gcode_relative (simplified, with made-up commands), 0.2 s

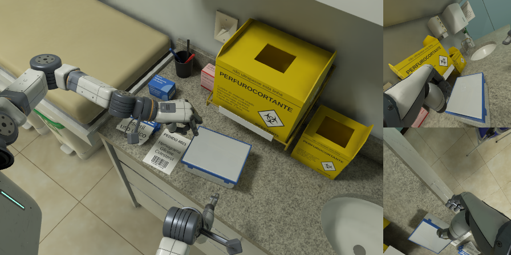R 520 13 155, 50 70 -52, -27 -44 -86, 62, tips 15 8 124, 21 85 125, 4 86 125, -12 87 122, -27 88 109. L 512 236 174, 47 -10 -88, -88 3 -47, 0, tips 21 -44 80, 17 -48 125, 6 -43 74, -10 -40 66, -23 -38 60. Camera 433 -231 926, 8 54 -84, 99 -15 0

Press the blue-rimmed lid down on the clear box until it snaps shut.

T1 G91 G1 X0.0 Y0.0 Z0.0 A0.0 B0.0 C0.0 S62.4
T2 G91 G1 X-30.7 Y10.1 Z22.7 A0.1 B-4.1 C-0.6 S0.0
